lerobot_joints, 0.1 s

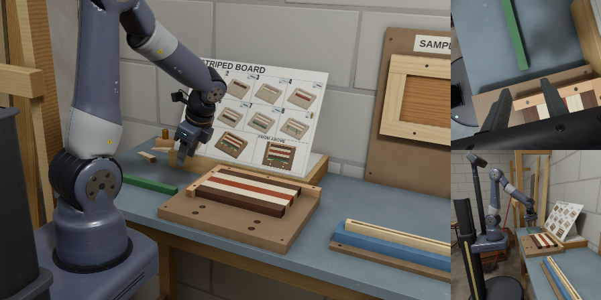R joints 18 17 110 27 57 54, 397 -20 126, 11 36 -93, 99 2 12, 43. Torso joints 507. Base. Camera -556 -619 601, 83 42 -38, 46 -89 2
{"j1.pos": 17.9, "j2.pos": 17.0, "j3.pos": 110.0, "j4.pos": 26.9, "j5.pos": 56.6, "j6.pos": 54.1, "grip.pos": 39, "t1.pos": 507.3, "forward.pos": 0.0, "left.pos": 0.0, "turn_left.pos": 0.0}

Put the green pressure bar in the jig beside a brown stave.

{"j1.pos": 5.4, "j2.pos": 15.4, "j3.pos": 108.9, "j4.pos": 22.3, "j5.pos": 56.1, "j6.pos": 70.7, "grip.pos": 39, "t1.pos": 507.3, "forward.pos": 0.1, "left.pos": 0.0, "turn_left.pos": 0.0}
